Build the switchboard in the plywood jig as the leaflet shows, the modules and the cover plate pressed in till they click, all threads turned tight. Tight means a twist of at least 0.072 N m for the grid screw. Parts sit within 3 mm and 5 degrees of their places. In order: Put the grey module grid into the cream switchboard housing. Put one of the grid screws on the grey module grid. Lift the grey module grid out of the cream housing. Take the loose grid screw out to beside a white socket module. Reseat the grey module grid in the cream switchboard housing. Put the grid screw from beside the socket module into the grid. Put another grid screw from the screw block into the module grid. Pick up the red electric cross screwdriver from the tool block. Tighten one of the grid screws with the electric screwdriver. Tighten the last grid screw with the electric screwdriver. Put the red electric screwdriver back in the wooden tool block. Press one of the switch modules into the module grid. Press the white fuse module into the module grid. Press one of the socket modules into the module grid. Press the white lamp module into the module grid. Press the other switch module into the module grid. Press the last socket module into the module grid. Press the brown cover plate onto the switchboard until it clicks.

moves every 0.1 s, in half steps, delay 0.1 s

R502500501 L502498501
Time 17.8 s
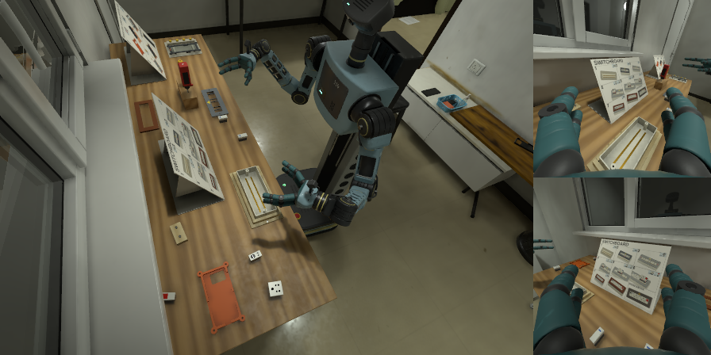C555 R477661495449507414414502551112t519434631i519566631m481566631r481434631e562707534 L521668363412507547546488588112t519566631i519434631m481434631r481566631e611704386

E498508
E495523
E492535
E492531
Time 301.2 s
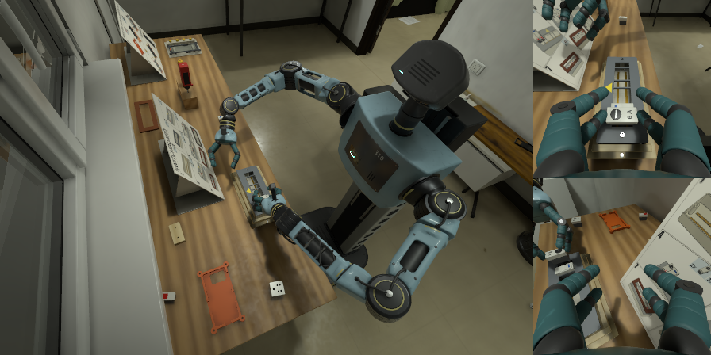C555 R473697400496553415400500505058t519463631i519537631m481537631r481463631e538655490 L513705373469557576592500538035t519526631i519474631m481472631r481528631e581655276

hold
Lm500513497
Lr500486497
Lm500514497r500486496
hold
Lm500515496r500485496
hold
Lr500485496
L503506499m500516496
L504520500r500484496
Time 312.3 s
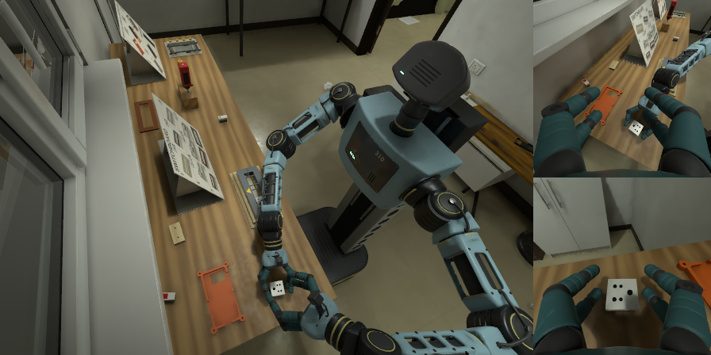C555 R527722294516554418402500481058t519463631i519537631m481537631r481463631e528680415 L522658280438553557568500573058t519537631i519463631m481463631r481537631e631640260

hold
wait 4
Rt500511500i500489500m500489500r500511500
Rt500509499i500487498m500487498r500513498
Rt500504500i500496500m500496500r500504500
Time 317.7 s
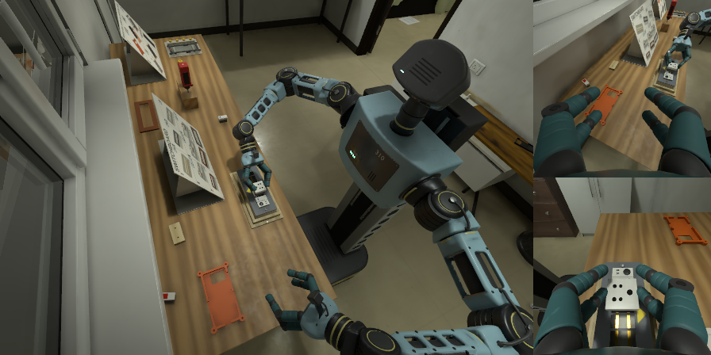C555 R509705383533554423408501461035t519474631i519526631m481528631r481472631e535659486 L522658280438554557568500573058t519537631i519463631m481463631r481537631e631640260

Rm500480494
Rr500520494
hold
Rm500479494r500521494
hold
R502506501
R500520500r500522494
R500530500499502502500m500478493r500522493
R500534500
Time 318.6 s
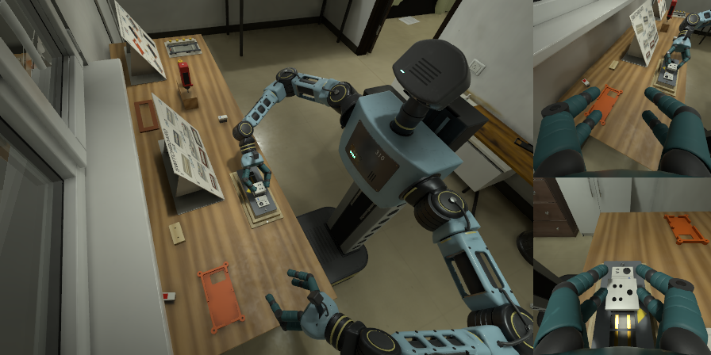C555 R509707383534554423408500460035t519474631i519526631m481528631r481472631e535660486 L522658280438554557568500573058t519537631i519463631m481463631r481537631e631640260

R502534501
R502532501m500477493r500523493
R502526501
R501518503
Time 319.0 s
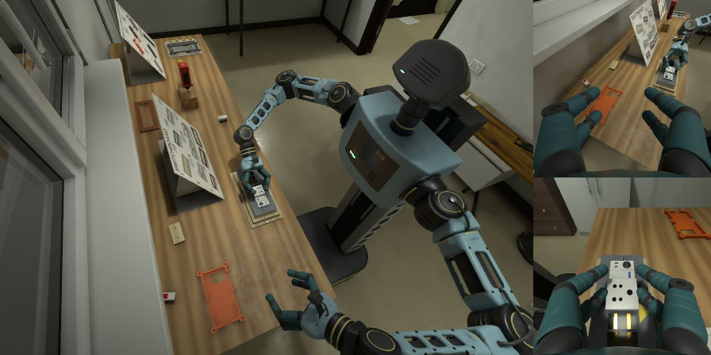C555 R509712383533554422408500461035t519474631i519526631m481528631r481472631e536662485 L522658280438554557568500573058t519537631i519463631m481463631r481537631e631640260

hold
Rm500476493r500524492
hold
R502498501m500476492
Rr500525492
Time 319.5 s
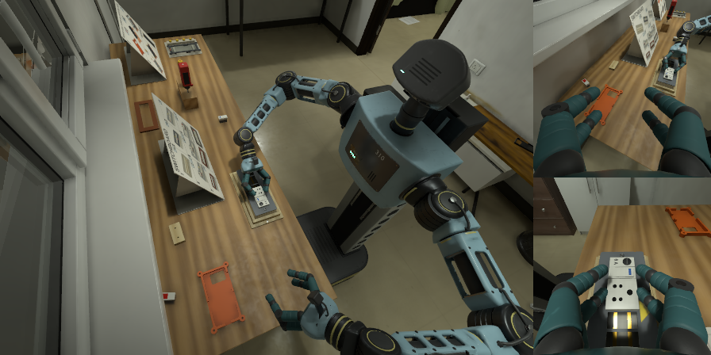C555 R509714383532554422408500461035t519474631i519526631m481528631r481472631e536663485 L522658280438554557568500573058t519537631i519463631m481463631r481537631e631640260

Rt500493500i500507500m500482494r500518494
Rt500485500i500515500m500491497r500509496
Rm500493497r500507497
Rm500496498r500505498
Rm500498499r500503499
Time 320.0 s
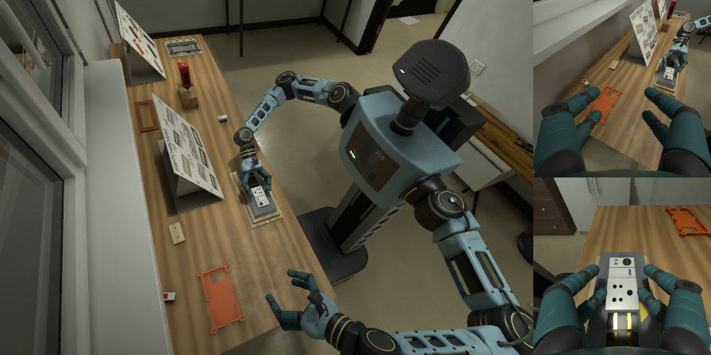C555 R509714383532554422408500461061t519461631i519538631m481528631r481472630e536663485 L522658280438554557568500573058t519537631i519463631m481463631r481537631e631640260

Rm500500499r500501499
Rm500501500r500498500
Rm500503500r500496500
Rm500505500r500495500
Rm500508501r500492501
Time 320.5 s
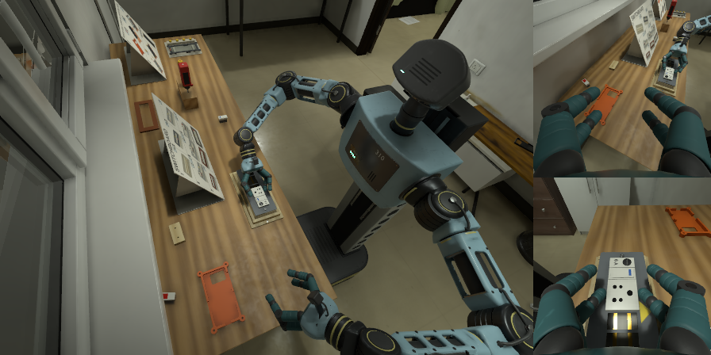C555 R509714383532554422408500461065t519459631i519540631m481531630r481469630e536663485 L522658280438554557568500573058t519537631i519463631m481463631r481537631e631640260

Rm500508501r500492501
Rm500507501r500493501
hold
hold
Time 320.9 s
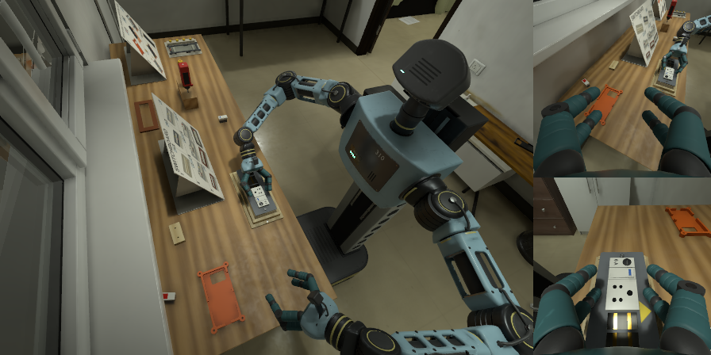C555 R509714383532554422408500461065t519459631i519540631m481539631r481461631e536663485 L522658280438554557568500573058t519537631i519463631m481463631r481537631e631640260

hold
R502482501t500507500i500493500m500493500r500507500
R502470501t500512500i500488500m500488500r500512500
R502470501t500512500i500488500r500512500
Rt500512500i500488500m500488500r500512500
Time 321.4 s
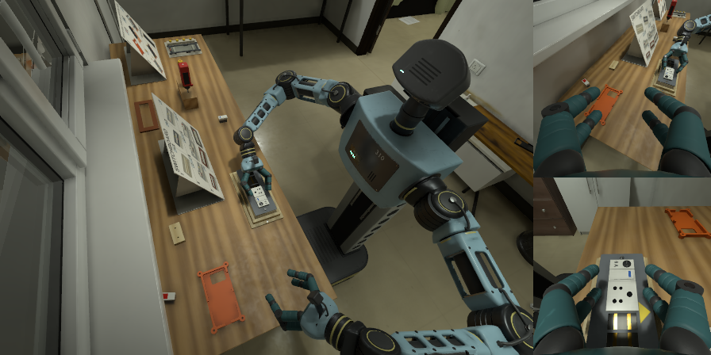C555 R509712383532554422408500461055t519465631i519536631m481536631r481464631e536662485 L522658280438554557568500573058t519537631i519463631m481463631r481537631e631640260

Rt500512500i500488500m500488500r500512500
Rt500505498i500493498m500492498r500508498
Rt500516494i500476491m500475491r500524491
Rt500505498i500494498m500494498r500506498
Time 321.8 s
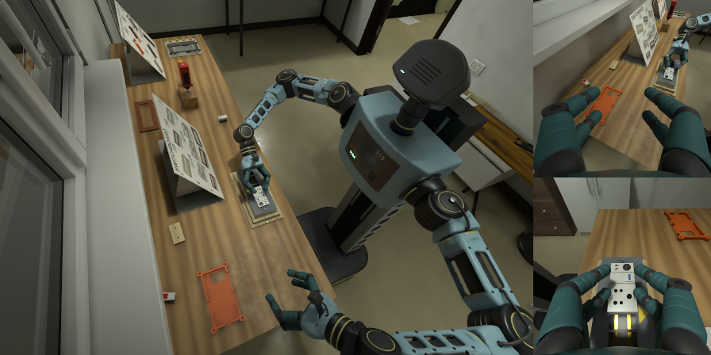C555 R509710383532554422408500461028t519479631i519523631m481523631r481478631e536661485 L522658280438554557568500573058t519537631i519463631m481463631r481537631e631640260

Rt500515495i500479492m500479491r500521491
Rt500494503i500507504m500506504r500493504
Rt500494503i500508504m500509504r500492504
Rm500512505
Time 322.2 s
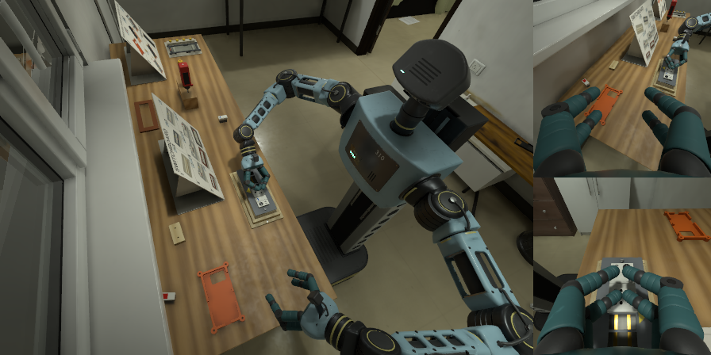C555 R509710383532554422408500461001t519490627i519507626m481507626r481493626e536661485 L522658280438554557568500573058t519537631i519463631m481463631r481537631e631640260

R502504501
R502510501r500497501
R502516501
R502518501
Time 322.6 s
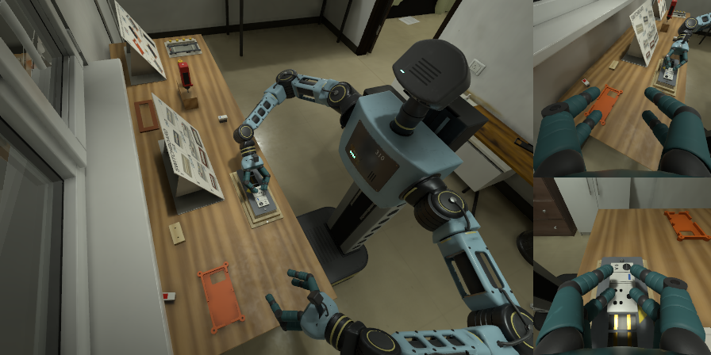C555 R509710383532554422408500461021t519481631i519518631m481518631r481482631e536662485 L522658280438554557568500573058t519537631i519463631m481463631r481537631e631640260

R501518503
R503522503
R501522503
hold
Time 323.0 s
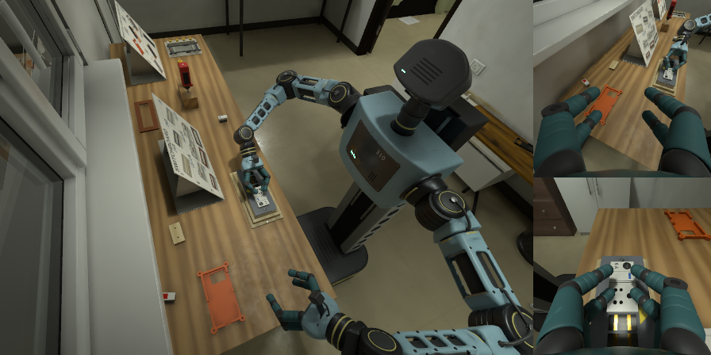C555 R509711383532553422408499461021t519481631i519519631m481519631r481482630e536662485 L523658280438553557568500573058t519537631i519463631m481463631r481537631e631640260

Rm500500501r500498501
hold
hold
R501502503t500487500i500513500m500515501r500484501
R500482504t500482500i500518500m500524500r500475500
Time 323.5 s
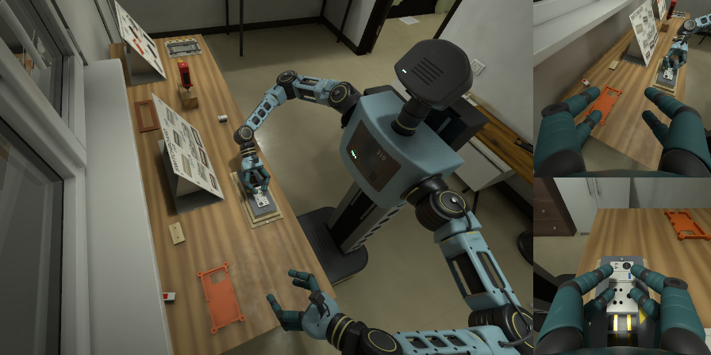C555 R509711383532553422408499462022t519481631i519519631m481519630r481482630e536663485 L523658280438553558568500573058t519537631i519463631m481463631r481537631e631640259

R491452505502504501500m500527500r500471500
R479424504500510500500i500510500m500518500r500483500
R456418508500520500500m500503500r500498500
R433422509498530499500m500496500r500505500 L506498502
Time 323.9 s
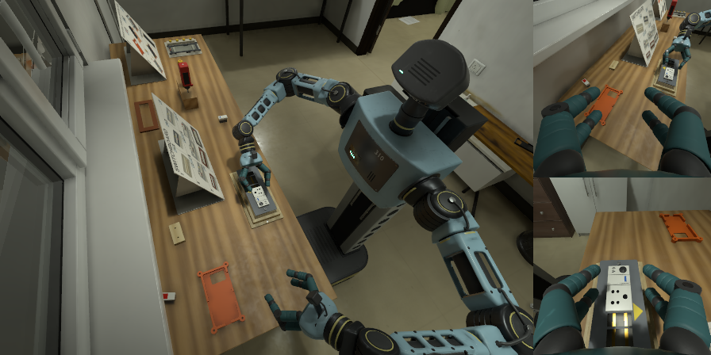C555 R506704384530554421406500465056t519464631i519536631m481542631r481457631e536660486 L522658280438554557568500573058t519537631i519463631m481463631r481537631e631640260

R413430511498538499500
R406434513498542499500
R408436514498542499500
R415440512499540502500m500499500
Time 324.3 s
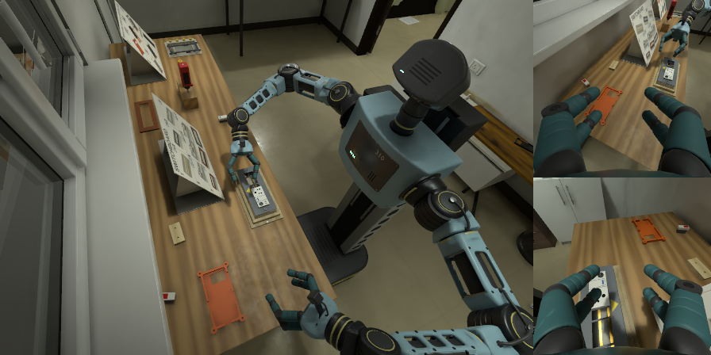C555 R492693385513554417401500485057t519463631i519537631m481538631r481462631e536656488 L522658280438554557568500573058t519537631i519463631m481463631r481537631e631640260

R431448510499534502500
R449462507499526502500
R468476504
hold
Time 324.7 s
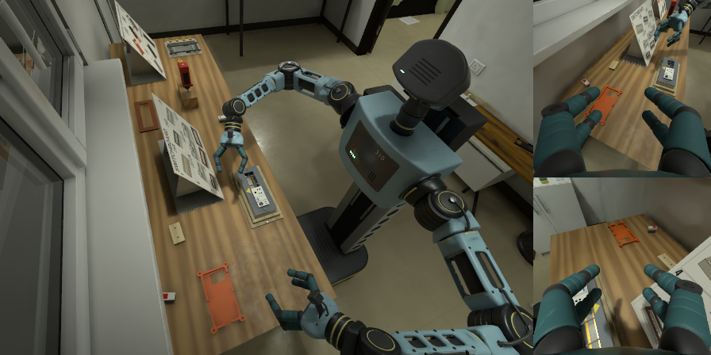C555 R480685386498554416400500503057t519463631i519537631m481538631r481462631e535653488 L522658280438554557568500573058t519537631i519463631m481463631r481537631e631640260

hold
R501498503500502500500
hold
hold
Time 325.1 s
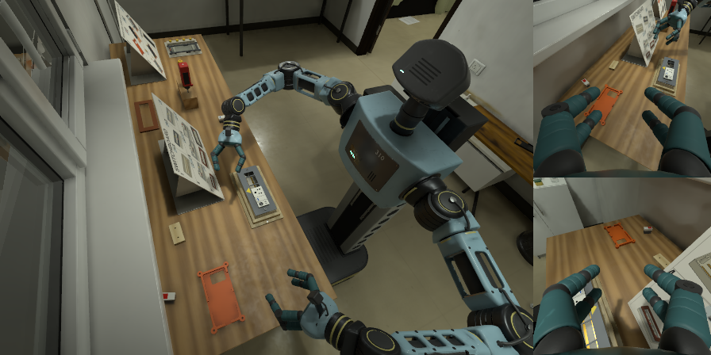C555 R479684387496554416400500505057t519463631i519537631m481538631r481462631e535653488 L522658280438554557568500573058t519537631i519463631m481463631r481537631e631640260

R502500501
B501501503
B503504513
B506508528
